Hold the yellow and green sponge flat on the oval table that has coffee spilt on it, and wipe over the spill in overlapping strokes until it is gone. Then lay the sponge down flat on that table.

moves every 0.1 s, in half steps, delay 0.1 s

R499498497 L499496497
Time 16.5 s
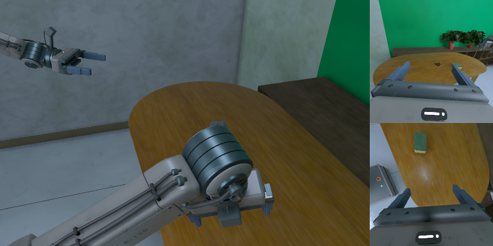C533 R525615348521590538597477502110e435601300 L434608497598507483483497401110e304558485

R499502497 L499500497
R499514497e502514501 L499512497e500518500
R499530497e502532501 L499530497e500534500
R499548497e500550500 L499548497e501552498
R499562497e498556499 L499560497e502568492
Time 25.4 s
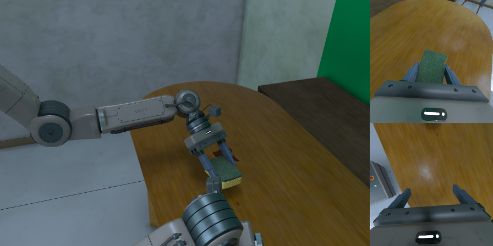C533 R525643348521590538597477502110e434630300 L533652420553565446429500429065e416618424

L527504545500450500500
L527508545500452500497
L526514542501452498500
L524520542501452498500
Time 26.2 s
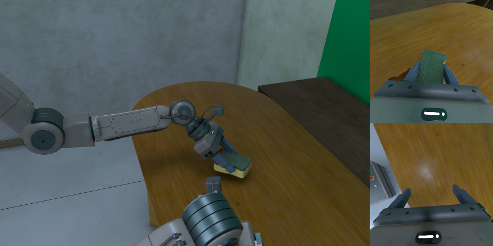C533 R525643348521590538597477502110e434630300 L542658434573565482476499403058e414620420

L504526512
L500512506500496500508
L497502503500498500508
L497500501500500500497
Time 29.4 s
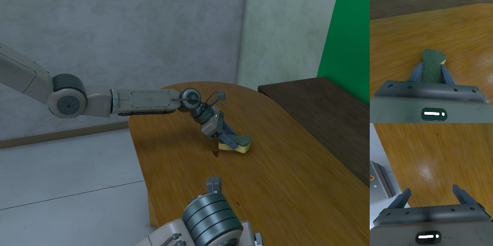C533 R525643348521590538597477502110e434630300 L546663468575565486482500402044e421609443

L466504432
L470504404
L474504388
L477504385
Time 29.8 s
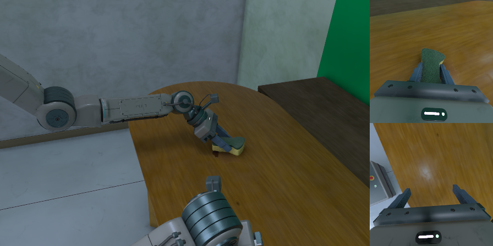C533 R524643348521590538597477502110e434630300 L540663459575565487482500402042e414618434

L477504389
L475504403
L465504434
L455504470
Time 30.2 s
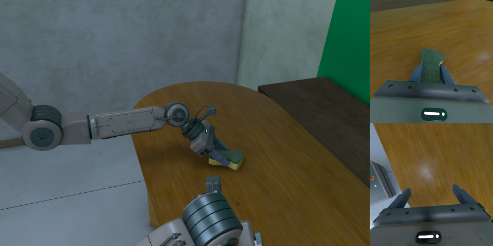C533 R524643348521590538597477502110e434630300 L537663443575565487482501402042e408623423

L462506513
L477506549
L497506581
L509504602
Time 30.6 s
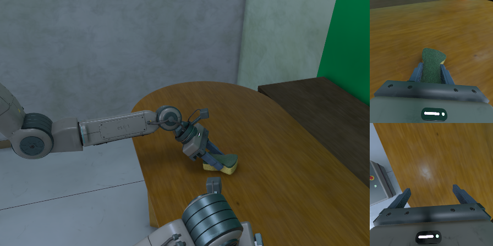C533 R524643347521590538597477501110e434630300 L532664444575565486482500402042e405625426

L516504612
L516504617
R500498500 L516506617
L515504614
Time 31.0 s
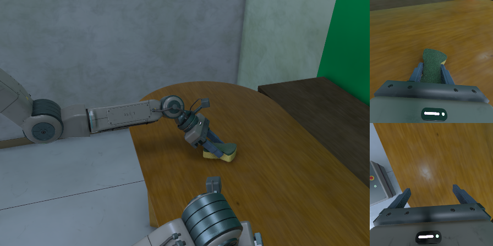C533 R525643348521590538597477502110e435630300 L535664461574565486482499402042e410619439

L514504604
L513504588502498501500
L507504561
hold
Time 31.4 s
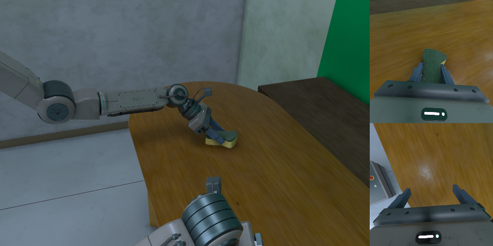C533 R525643347521590538597477502110e435630300 L537664477575565486482499402042e416611448

hold
hold
R499498502
hold
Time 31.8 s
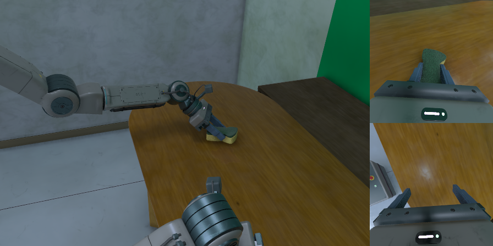C533 R525643347521590538597477502110e435630300 L538664479575565486482500402042e416610449

L497498501500500500518
L497496501
L497494503500500500536
hold
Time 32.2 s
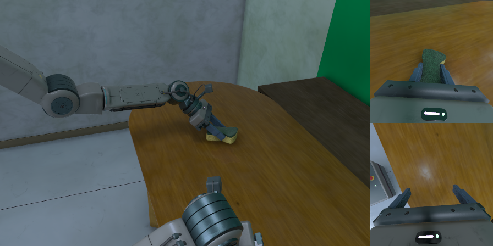C533 R525643348521590538597477502110e435630300 L538663479575565486482499402042e416610449

L497498501502500501500
hold
hold
hold
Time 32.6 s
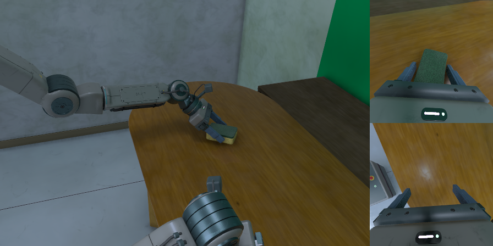C533 R525643348521590538597477502110e435630300 L538663480575565487482500402078e416610449

L494484500500500500532
R498498499 L485464501
L469438505
L453416508
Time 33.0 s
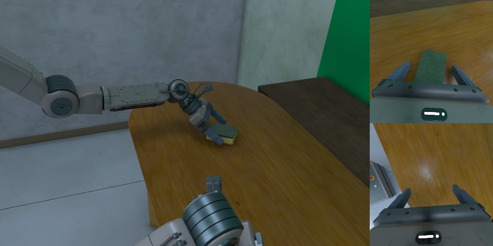C533 R525643348521590538597477502110e435630300 L537661480574565487482500402110e413612449

L438404509
L429400512
L431410511
L442428510
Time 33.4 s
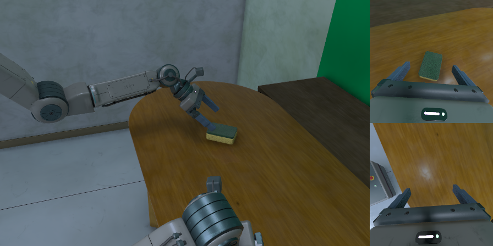C533 R525643348521590538597477502110e435630300 L527646482574565487483500402110e402618452

L458452505
hold
L490488499
hold
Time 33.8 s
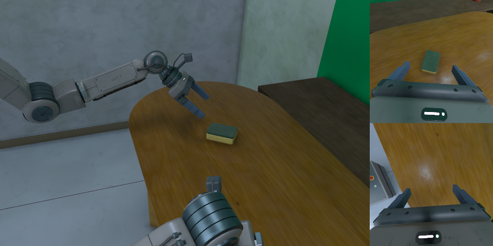C533 R525643348521590538597477502110e435630300 L521638483574565487483500402110e398619455

hold
hold
hold
hold
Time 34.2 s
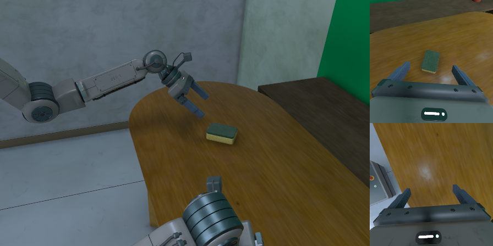C533 R525643348521590538597477502110e435630300 L520638483574565486482500402110e398619455

hold
hold
hold
hold
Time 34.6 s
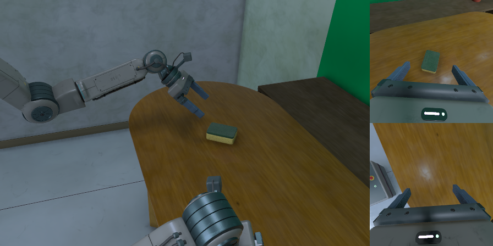C533 R525643348521590538597477502110e435630300 L520638483574565486482500402110e398619455

hold
hold
hold
hold
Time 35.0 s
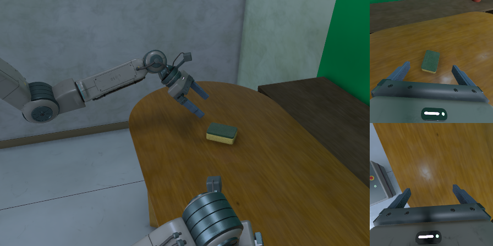C533 R525643348521590538597477502110e435630300 L520638483574565486482500402110e398619455

hold
hold
hold
hold
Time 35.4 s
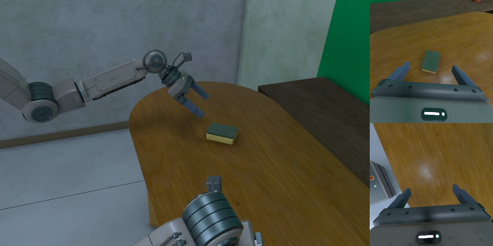C533 R525643348521590538597477502110e435630300 L520638483574565486482500402110e398619455

done
